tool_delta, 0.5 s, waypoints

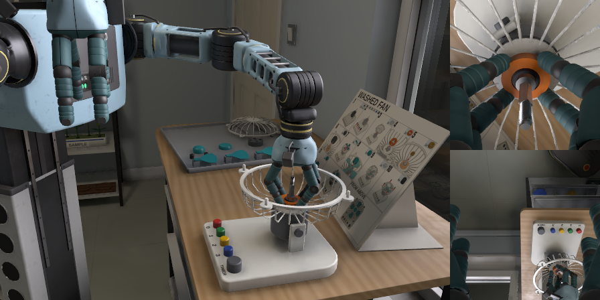R -173 112 485, 0 100 0, -25 0 97, 112, tips 19 -66 131, 19 66 131, -19 66 131, -19 -66 131. L 138 359 703, 1 100 0, -95 1 33, 22, tips 21 18 130, 19 -20 131, -19 -18 131, -19 21 131. Base. Camera 483, 0 34 94, 100 -1 0

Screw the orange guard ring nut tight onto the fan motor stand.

R501500500500500500500i500500500 L501502500500500506505t500504500i500496500m500497500r500503500 B500500500
